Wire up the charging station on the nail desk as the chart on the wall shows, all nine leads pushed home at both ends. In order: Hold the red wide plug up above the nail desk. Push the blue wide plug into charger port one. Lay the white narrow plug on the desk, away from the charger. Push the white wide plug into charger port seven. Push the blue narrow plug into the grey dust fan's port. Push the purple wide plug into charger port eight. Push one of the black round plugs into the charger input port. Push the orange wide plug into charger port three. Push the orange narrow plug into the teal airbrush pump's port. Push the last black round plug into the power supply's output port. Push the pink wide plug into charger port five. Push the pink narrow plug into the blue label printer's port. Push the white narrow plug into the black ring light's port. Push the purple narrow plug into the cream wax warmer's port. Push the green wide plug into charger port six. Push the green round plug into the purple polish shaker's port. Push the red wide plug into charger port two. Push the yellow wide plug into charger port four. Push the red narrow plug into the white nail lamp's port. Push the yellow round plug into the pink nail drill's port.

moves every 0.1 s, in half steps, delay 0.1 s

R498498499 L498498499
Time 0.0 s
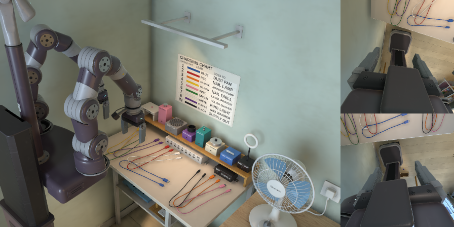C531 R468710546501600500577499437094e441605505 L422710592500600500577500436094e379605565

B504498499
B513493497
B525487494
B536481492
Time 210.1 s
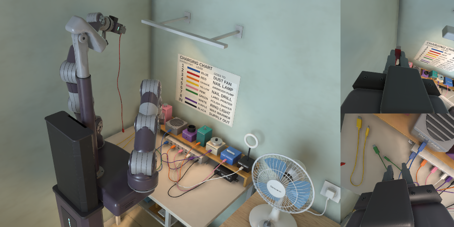C531 R489762640502596528600499497026e486662569 L446623657540542581587510452015e407637554

R425548555499474501500
R441554548499478501500
R455546537500482500500
R470534526501488501500
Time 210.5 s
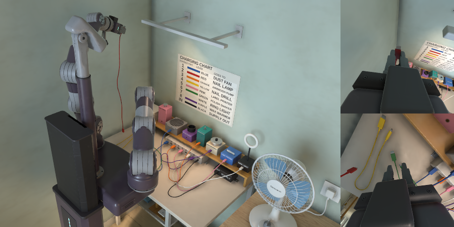C531 R474772651497597525599499515026e478675579 L446623657540542581587510452015e407637554

R484518515501492501500
R494508506
hold
hold
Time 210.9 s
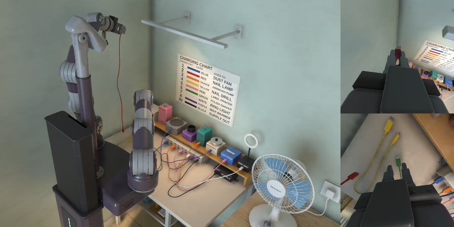C531 R471776654496597525598499520026e477682582 L446623657540542581587510451015e407637554

hold
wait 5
R502496496
hold
R501498499
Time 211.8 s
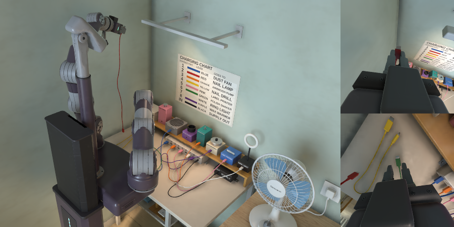C531 R471776654496597525598499520026e477682582 L446623657540542581587510451015e407637554

hold
hold
R503518497
R503538497500502500500
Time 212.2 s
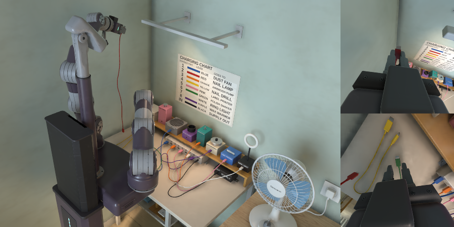C531 R471776654496597525598499520026e477682582 L446623657540542581587510451015e407637554

R503546500
R503540500
R501530499
R499518501
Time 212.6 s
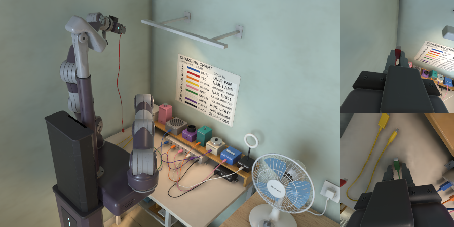C531 R472786655496597525598500519026e477688585 L446623657540542581587510451015e407637554

R499512501
R500508500
hold
hold
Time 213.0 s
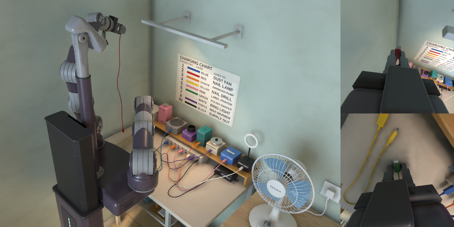C531 R471789655496597525598499519026e477691586 L446623657540542581587510451015e407637554

R501502499500500500474
hold
hold
hold
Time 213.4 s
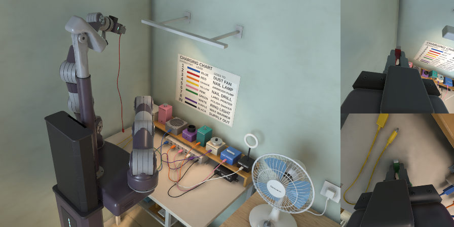C531 R471789655496597525598500519015e477691586 L446623657540542581587510452015e407637554

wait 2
R502480493500502500500
R505456485500504500500
R509438478500510500500
R512434472499520501500
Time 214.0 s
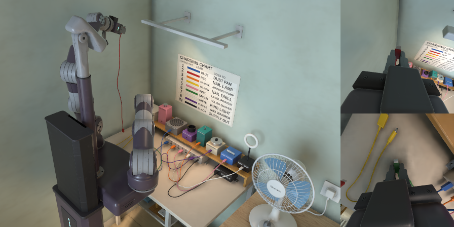C531 R472784654496597526598499517015e477687584 L446623657541542581587510451015e407637554

R518432469500530503500
R523432464499534501500
R532438458499536501500
R545444452499538501500
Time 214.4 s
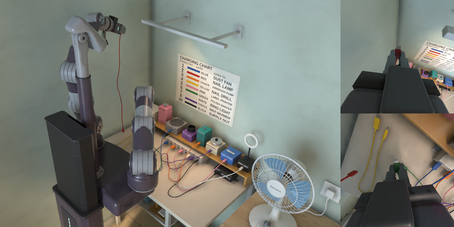C531 R476771648500596526600501498015e478673578 L446623657541542581587510451015e407637554

R564460442499536501500
R579474435500532500500
R588484433500528500500
R589490431497526500500
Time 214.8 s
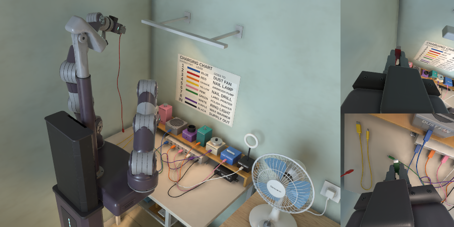C531 R488762636505596526596502472015e483661569 L446623657541542581587510451015e407637554

R589492431497528500500
R591494433499528499500
R592500437500528497500
R593510441500530497500
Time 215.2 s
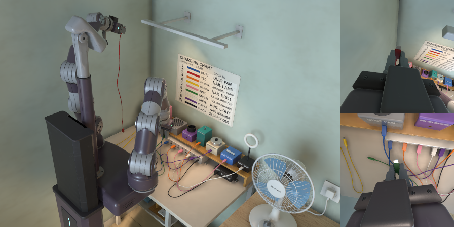C531 R507761622510596524589503454015e492655561 L446623657541542581587510451015e407637554

R587528455500534494500
R576546469500532492500
R548562484500522494500e530534535 Le500500500
R523568492500512497500
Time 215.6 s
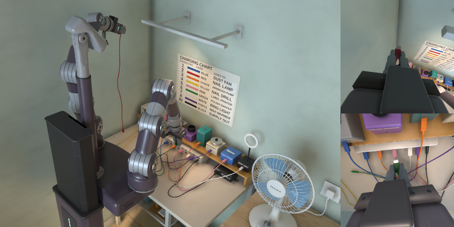C531 R525767612518596522576501435015e500657560 L446623657540542581587510451015e407637554

R509556497501506499500
R501536499
R500516497501502499500
R500504497
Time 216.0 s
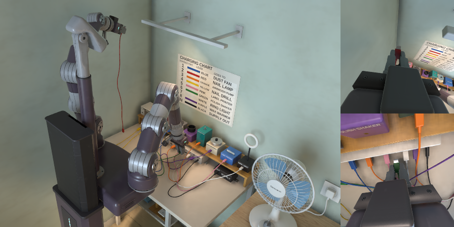C531 R529779611520596521572500431015e504664567 L446623657540542581587510451015e407637554

hold
hold
hold
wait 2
R503512503
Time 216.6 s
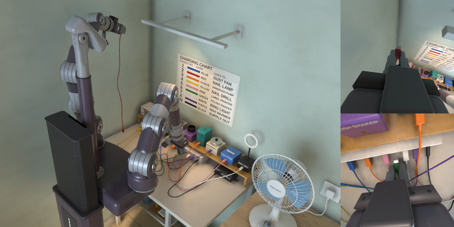C531 R529780611521596521572500430015e504665567 L446623657540542581587510451015e407637554

R506524506
R507520504
R507510504
R507504504
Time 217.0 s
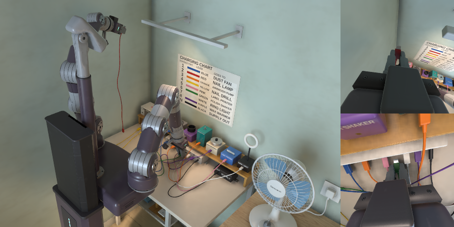C531 R530784613521596521572500430015e505668569 L446623657540542581587510451015e407637554

R506500506
R506498506
R506498506
R508500506
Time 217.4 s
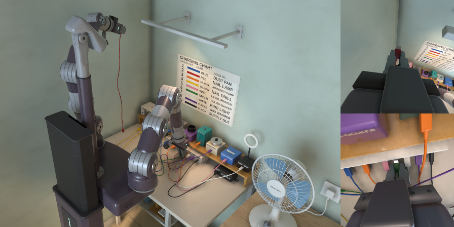C531 R531784614521596521572500430015e506669570 L446623657540542581587510451015e407637554

R508498506
R506496506
hold
hold
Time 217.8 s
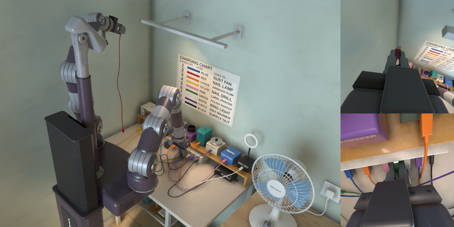C531 R532785615520596520572500430015e506670571 L446623657540542581587510452015e407637554

R508498509
R512498510
R515498513
R517500515
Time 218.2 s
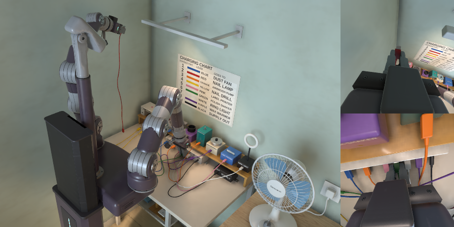C531 R532784615520596520572500430015e507670571 L446622656541542581587510452015e407637554

R517500515
R510500507
R506500503
R503500500
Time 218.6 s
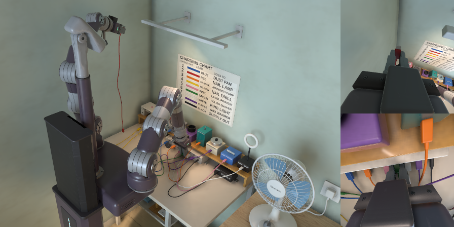C531 R533784616520596520572500430015e507671571 L446623656541542581587510452015e407637554

R501500499
hold
hold
R501500499500500500510
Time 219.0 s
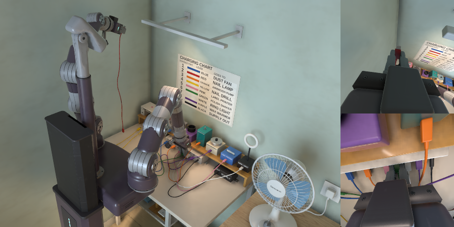C531 R533785616520596521572500430015e507670571 L446623657540542581587510452015e407637554

R501500499500500500504
hold
hold
R499494499
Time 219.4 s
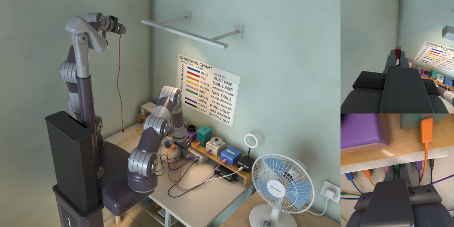C531 R533785616520596521572500430019e507671571 L446623657540542581587510451015e407637554

R496478496
R492460491501498499500
R489446488500494500500
R488434487500490500500
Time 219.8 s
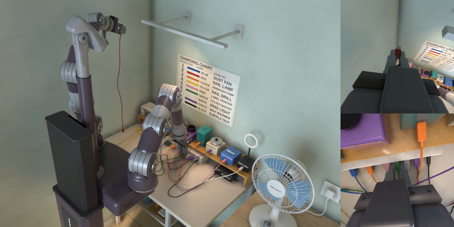C531 R532779615521595521572500431019e506667569 L446623657540542581587510451015e407637554

R480420488500484500500
R470414492499474501500
R447434509497458500500
R427462528497444500500
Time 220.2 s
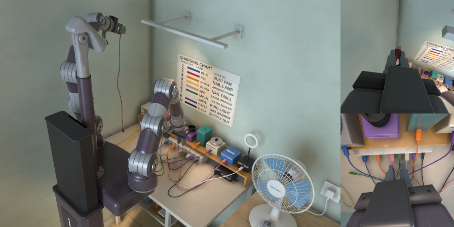C531 R527762613517596524582500443019e501655560 L446623657540542581587510452015e407637554

R414486543499436501500
R407500550497430503500
R404508553499428501500
R403510554499428501500
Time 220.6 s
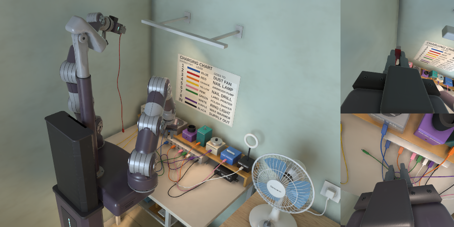C531 R508760623504596527599499489019e495654560 L446623657540542581587510452015e407637554

R404518556499432501500
R408526557499438501500
R421534553501448501500
R439536547501462501500
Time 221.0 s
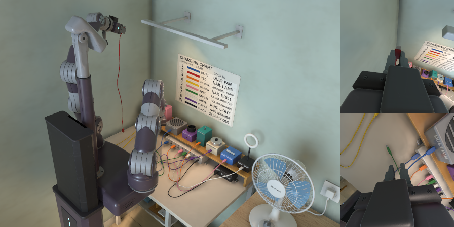C531 R489765635492597524593499536019e488661569 L446623657540542581587510452015e407637554

R458530534501474501500
R473520523501484501500
R487508510501492501500
hold
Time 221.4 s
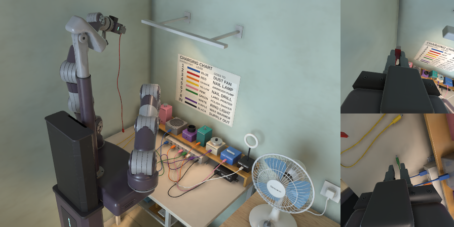C531 R481771642488597522586499551019e485670576 L446623657540542581587510452015e407637554

hold
hold
hold
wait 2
R501520499500498500500
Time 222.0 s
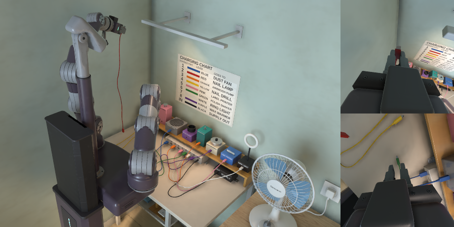C531 R481771642487597522586499552019e485671576 L446623657540542581587510451015e407637554

R501542499500494500500
R501550499500494500500
R503548497500494500500
R503544497501494501500
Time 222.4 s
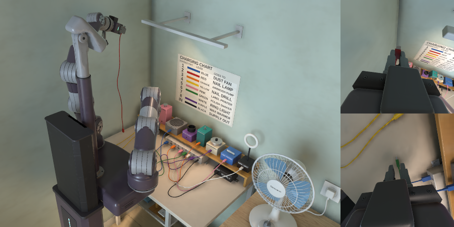C531 R481779643486597521584500555019e485676579 L446623657540542581587510452015e407637554

R500540497500494500500
R499530499
R499518501
R497512500
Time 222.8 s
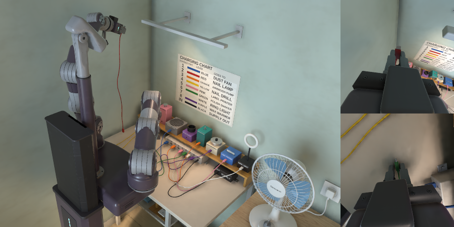C531 R481787643486597521582500557019e486682582 L446623657540542581587510452015e407637554

R499508499
R500502500
R501502499
hold
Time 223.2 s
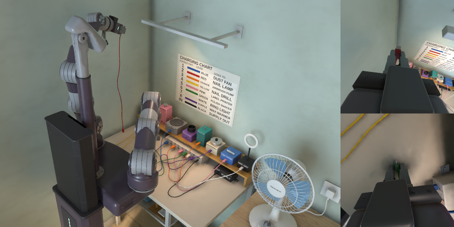C531 R480789643486597521582500557018e486684583 L446623657540542581587510451015e407637554

R501502499501500501481
hold
hold
hold
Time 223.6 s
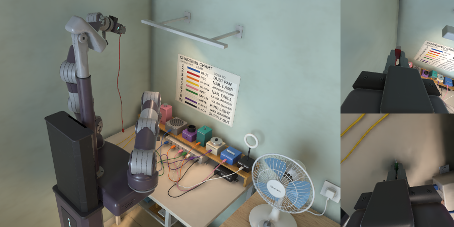C531 R480789643485597521582500557009e486683583 L446623657540542581587510452015e407637554

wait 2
R503480492
R507456485500502500500
R511436473499510499500
R512430461499518499500 L503498494
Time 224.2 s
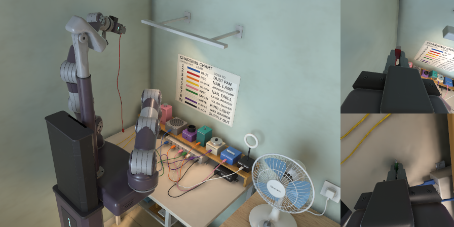C531 R482783641486597522583500556009e486679581 L446623657541542581587510451015e407637554

R518428447499526499500 L519502491499504499500
R524430436497534500500 L537506487497508500500
R531440429497538500500 L547510486496512498500
R537454426497538500500 L551510487496512498500
